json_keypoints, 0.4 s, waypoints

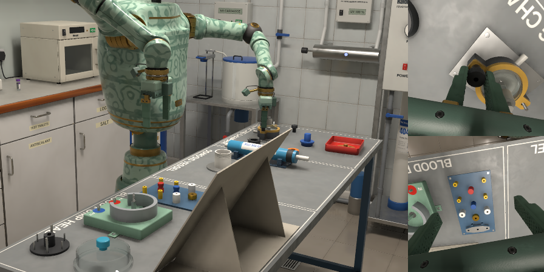R 308 -479 225, 0 0 -100, 0 100 0, 110. L 426 232 72, -1 0 -100, -36 93 0, 25. Base. Camera 1057 -1883 601, -38 89 -26, 92 40 3
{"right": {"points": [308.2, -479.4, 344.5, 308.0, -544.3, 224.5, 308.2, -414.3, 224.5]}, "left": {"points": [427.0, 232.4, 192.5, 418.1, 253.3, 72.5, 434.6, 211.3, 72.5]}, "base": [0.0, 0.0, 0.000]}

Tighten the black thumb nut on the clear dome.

{"right": {"points": [308.2, -479.1, 344.7, 308.0, -544.0, 224.7, 308.3, -414.0, 224.7]}, "left": {"points": [426.3, 232.6, 191.3, 420.3, 260.0, 71.4, 430.3, 204.8, 71.3]}}
